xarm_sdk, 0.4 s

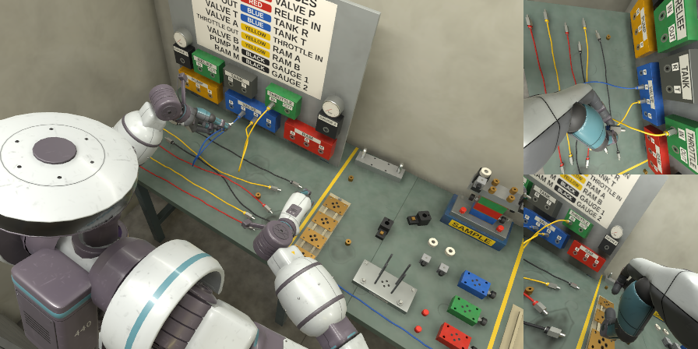R 569 -204 947, 43 0 -90, 90 -1 43, 19, tips 24 31 133, 25 85 135, 9 54 92. L 670 170 1026, 55 -73 -41, -8 -53 84, 0, tips 21 -44 153, 24 -73 155, 9 -55 79. Base. Camera -71 -464 2067, 50 32 -80, 56 -83 2
right.set_servo_cartesian([568.6, -203.9, 946.6, 154.6, -0.1, 89.4])
right.set_gripper_position(134)
right.move_thumb(24.4, 30.7, 133.1)
right.move_index(25.5, 85.4, 135.2)
right.move_middle(8.7, 54.3, 92.5)
left.set_servo_cartesian([670.3, 170.2, 1025.8, 115.8, -20.3, 27.2])
left.set_gripper_position(2)
left.move_thumb(21.2, -43.6, 153.1)
left.move_index(23.8, -73.5, 155.1)
left.move_middle(8.9, -55.2, 78.9)
base.move(0.0, 0.0, 0.0)

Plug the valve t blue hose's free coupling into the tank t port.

right.set_servo_cartesian([568.5, -203.8, 946.5, 154.6, -0.1, 89.4])
right.set_gripper_position(137)
right.move_thumb(24.2, 30.1, 133.1)
right.move_index(25.1, 85.3, 135.1)
right.move_middle(8.7, 54.3, 92.6)
left.set_servo_cartesian([742.4, 214.5, 1030.6, 118.0, -21.4, 42.3])
left.set_gripper_position(0)
left.move_thumb(23.4, -66.3, 145.2)
left.move_index(27.8, -50.5, 146.3)
left.move_middle(8.9, -55.2, 78.8)
base.move(0.2, 0.1, 0.0)
